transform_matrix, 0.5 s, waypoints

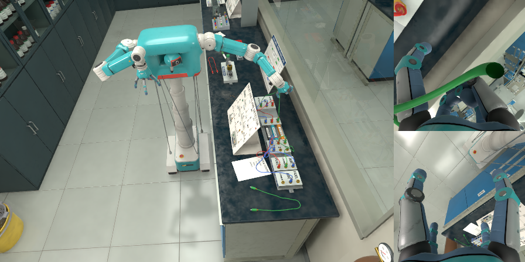R 402 -120 1290, 0 0 -100, 0 100 0, 126, tips 0 -73 123, 72 0 123, 0 72 123, -72 0 123. L 261 808 1017, -23 55 -80, -97 -10 21, 0, tips 0 -17 96, 64 0 123, 0 17 68, -20 0 123. Base. Camera 1649 225 2226, -67 -4 -74, 3 100 -8
right matrix: -1.000 0.000 -0.002 0.402 0.000 1.000 0.000 -0.120 0.002 0.000 -1.000 1.290; gripper: 0.126; thumb: 0.000 -0.073 0.123; index: 0.072 0.000 0.123; middle: 0.000 0.072 0.123; ring: -0.072 0.000 0.123
left matrix: -0.033 -0.972 -0.233 0.261 -0.825 -0.105 0.555 0.808 -0.564 0.210 -0.799 1.017; gripper: 0.000; thumb: 0.000 -0.017 0.096; index: 0.064 0.000 0.123; middle: 0.000 0.017 0.068; ring: -0.020 0.000 0.123
base: 0.000 0.000 0.000

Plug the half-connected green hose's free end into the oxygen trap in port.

right matrix: -1.000 0.000 -0.001 0.401 0.000 1.000 0.000 -0.120 0.001 0.000 -1.000 1.290
left matrix: -0.035 -0.973 -0.229 0.254 -0.824 -0.101 0.558 0.809 -0.566 0.208 -0.798 1.017; thumb: 0.000 -0.023 0.085; index: 0.065 0.000 0.123; middle: 0.000 0.018 0.079; ring: -0.021 0.000 0.123
